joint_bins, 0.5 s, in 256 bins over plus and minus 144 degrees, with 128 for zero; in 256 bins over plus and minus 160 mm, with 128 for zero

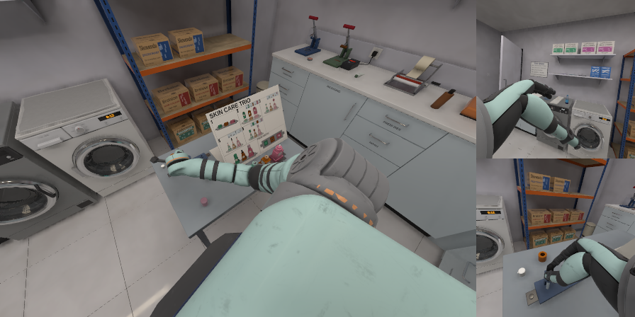R joints 25 21 -31 88 12 -84 137, 560 -194 80, 52 30 -80, 50 -87 0, 2, tips 13 28 105, 13 49 106, 5 37 59. L joints -45 55 69 130 118 -44 49, 285 454 470, 65 -61 -46, -76 -51 -40, 81, tips 13 10 103, 18 -89 104, 3 -89 105. Torso joints 410. Base. Head -49 51. Camera 45 -55 657, 41 -47 -78, -75 -66 1

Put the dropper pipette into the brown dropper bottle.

129 129 129 131 131 124 128 0 128 128 128 128 128 128 128 128 126 128 128 128 128 128 128 128 255 128 128 128 128 128 128 128 128 128 128 128 128 128 128 128
